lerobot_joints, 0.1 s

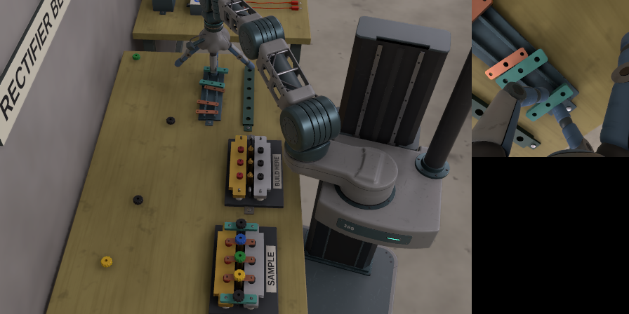R joints 93 42 62 43 -1 75 30, -330 -543 37, 0 -1 -100, -97 -26 0, 14, tips 0 -16 157, 122 0 140, 0 17 157, -122 0 140. Torso joints 587. Base. Camera 960 -83 1122, -64 -19 -75, -30 96 1
{"j1.pos": 93.2, "j2.pos": 42.5, "j3.pos": 62.4, "j4.pos": 42.6, "j5.pos": -1.2, "j6.pos": 74.8, "j7.pos": 30.5, "grip.pos": 9, "thumb_x.pos": 0.0, "thumb_y.pos": -16.1, "thumb_z.pos": 157.1, "index_x.pos": 121.6, "index_y.pos": 0.0, "index_z.pos": 140.2, "middle_x.pos": 0.0, "middle_y.pos": 17.4, "middle_z.pos": 157.2, "ring_x.pos": -122.2, "ring_y.pos": 0.0, "ring_z.pos": 139.8, "t1.pos": 586.5, "forward.pos": 0.0, "left.pos": 0.0, "turn_left.pos": 0.0}

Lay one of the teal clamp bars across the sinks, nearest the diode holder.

{"j1.pos": 89.2, "j2.pos": 47.0, "j3.pos": 57.9, "j4.pos": 46.5, "j5.pos": -1.2, "j6.pos": 75.4, "j7.pos": 29.4, "grip.pos": 0, "thumb_x.pos": 0.0, "thumb_y.pos": -7.6, "thumb_z.pos": 152.6, "index_x.pos": 114.6, "index_y.pos": 0.0, "index_z.pos": 145.2, "middle_x.pos": 0.0, "middle_y.pos": 2.4, "middle_z.pos": 149.2, "ring_x.pos": -115.2, "ring_y.pos": 0.0, "ring_z.pos": 145.8, "t1.pos": 586.6, "forward.pos": 0.0, "left.pos": 0.0, "turn_left.pos": 0.0}
